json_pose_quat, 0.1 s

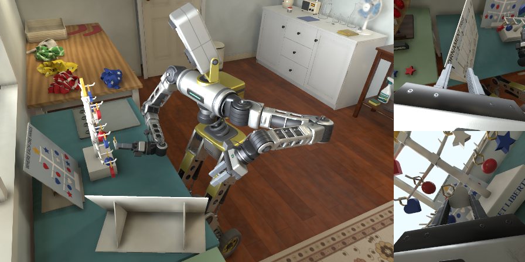R 414 -209 140, 86 -47 20, -22 -68 -70, 45. L 321 365 317, 59 -37 -72, -58 -81 -5, 36. Base. Camera 833 878 1026, -52 -62 -58, -78 63 2
{"right": {"position": [0.414, -0.209, 0.140], "rotation": [0.111, -0.505, 0.383, -0.765], "gripper": 0.045}, "left": {"position": [0.321, 0.365, 0.317], "rotation": [0.092, 0.880, -0.290, 0.365], "gripper": 0.036}, "base": [0.000, 0.000, 0.000]}

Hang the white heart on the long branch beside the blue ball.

{"right": {"position": [0.422, -0.199, 0.143], "rotation": [0.126, -0.490, 0.372, -0.778], "gripper": 0.040}, "left": {"position": [0.320, 0.364, 0.317]}}
